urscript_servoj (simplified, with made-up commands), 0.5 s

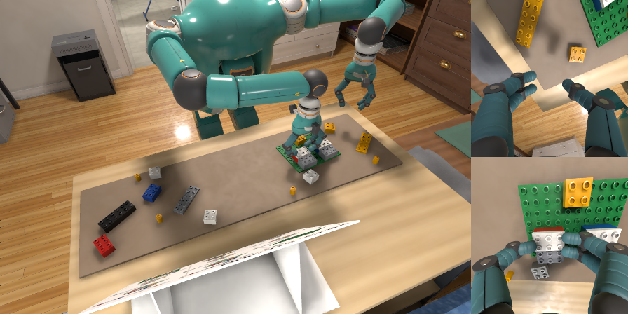R joints 114 32 -79 87 91 -86 -13, 490 43 821, -1 0 -100, -5 100 0, 35, tips 0 -27 130, 12 25 130, -12 25 130. L joints 89 89 -53 125 -82 91 -64, 419 277 880, 0 0 -100, -55 -83 0, 40, tips 0 29 146, 12 -28 147, -12 -28 147. Torso joints 377. Base. Camera 1004 -380 1436, -67 26 -70, 41 91 -5
right: servoj([1.9962, 0.5526, -1.3768, 1.5198, 1.5900, -1.4951, -0.2209])
right: rq_move(185)
right: set_thumb([0.000, -0.027, 0.130])
right: set_index([0.012, 0.025, 0.130])
right: set_middle([-0.012, 0.025, 0.130])
left: servoj([1.5511, 1.5533, -0.9186, 2.1875, -1.4351, 1.5854, -1.1190])
left: rq_move(174)
left: set_thumb([0.000, 0.029, 0.146])
left: set_index([0.012, -0.028, 0.147])
left: set_middle([-0.012, -0.028, 0.147])
set_torso([0.377])
set_base([0.000, 0.000, 0.0000])

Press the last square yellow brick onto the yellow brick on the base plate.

right: servoj([2.0291, 0.6150, -1.3358, 1.5647, 1.6319, -1.5469, -0.1980])
right: rq_move(170)
right: set_thumb([0.000, -0.031, 0.130])
right: set_index([0.012, 0.028, 0.130])
right: set_middle([-0.012, 0.029, 0.130])
left: servoj([1.5731, 1.3153, -0.9760, 2.2044, -1.5560, 1.6162, -0.9011])
left: rq_move(173)
left: set_index([0.012, -0.029, 0.146])
left: set_middle([-0.012, -0.029, 0.147])
